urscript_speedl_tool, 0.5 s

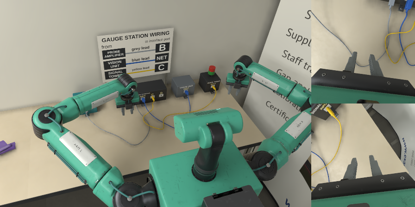R 460 911 1108, 3 99 15, 98 0 -20, 32. L -111 920 943, -4 99 15, 96 -1 28, 32. Base. Camera 1927, 2 67 74, 100 -3 0

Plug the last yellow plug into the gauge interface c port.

speedl(in_tool([0.000, 0.000, 0.000, 0.00, 0.00, 0.00]), a=5) # right
rq_move(181) # right
speedl(in_tool([-0.017, -0.023, -0.009, -0.01, -0.01, 0.00]), a=5) # left
rq_move(180) # left
set_base([0.000, 0.000, 0.000])
